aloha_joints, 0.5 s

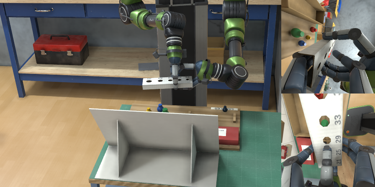R joints -31 -8 114 -23 -69 -146, 443 -57 171, 6 0 -100, -100 4 -6, 63, tips 0 -40 146, 12 40 147, -12 41 147. L joints -6 4 65 112 -94 71, 443 -54 178, -5 -95 -31, 2 -31 95, 22, tips 0 20 144, 12 -18 147, -12 -20 147. Torso joints 816. Base. Camera 2076 -109 1074, -86 -5 -50, -2 100 -7
[-0.109, 0.075, 1.133, 1.959, -1.633, 1.236, 0.17, 0.000, 0.020, 0.144, 0.012, -0.018, 0.147, -0.012, -0.020, 0.147, -0.538, -0.143, 1.997, -0.408, -1.208, -2.544, 0.50, 0.000, -0.040, 0.146, 0.012, 0.040, 0.147, -0.012, 0.041, 0.147, 0.816, 0.000, 0.000, 0.000]

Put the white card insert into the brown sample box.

[-0.063, 0.074, 1.133, 1.944, -1.674, 1.250, 0.18, 0.000, 0.020, 0.145, 0.012, -0.020, 0.147, -0.012, -0.019, 0.147, -0.518, -0.153, 2.003, -0.396, -1.198, -2.561, 0.37, 0.000, -0.034, 0.145, 0.012, 0.036, 0.147, -0.012, 0.037, 0.146, 0.816, 0.000, 0.000, 0.000]
